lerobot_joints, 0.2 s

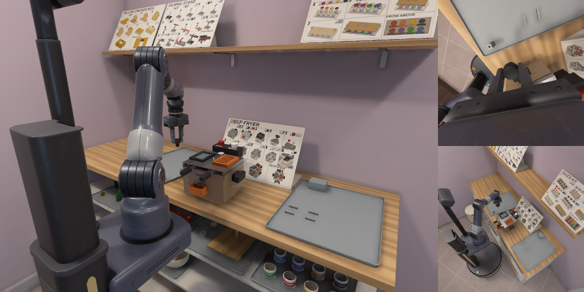R joints -32 33 74 0 73 -45, 473 259 209, 0 0 -100, 98 -22 0, 32. Torso joints 505. Base. Camera -375 -580 563, 78 55 -31, 57 -82 0
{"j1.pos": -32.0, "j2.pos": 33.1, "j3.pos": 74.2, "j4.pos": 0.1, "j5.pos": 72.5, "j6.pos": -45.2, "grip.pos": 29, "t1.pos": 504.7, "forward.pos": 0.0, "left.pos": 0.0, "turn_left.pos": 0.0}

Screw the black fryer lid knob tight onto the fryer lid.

{"j1.pos": -27.7, "j2.pos": 29.8, "j3.pos": 77.6, "j4.pos": -0.4, "j5.pos": 72.7, "j6.pos": -67.4, "grip.pos": 0, "t1.pos": 504.7, "forward.pos": 0.0, "left.pos": 0.2, "turn_left.pos": 0.0}
